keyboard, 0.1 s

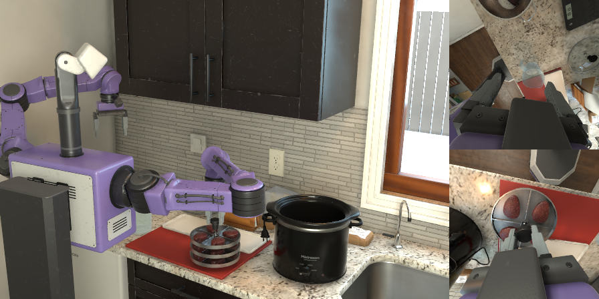R -26 716 1669, 0 100 0, -97 0 23, 32. L -426 504 1995, 0 100 0, 92 0 39, 94. Base. Camera 1780, 0 27 96, 100 -1 0

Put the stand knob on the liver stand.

R> d1 f3 w1 x8
